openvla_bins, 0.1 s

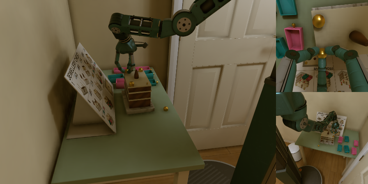R -55 -111 972, 0 87 48, -40 44 -80, 16, tips 0 -15 152, 14 8 152, -15 9 152. Base. Camera 1331, -1 -87 -49

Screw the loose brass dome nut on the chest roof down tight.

128 128 128 128 132 128 4 128 124 130 134 131 132 122 132 132 128 128 128
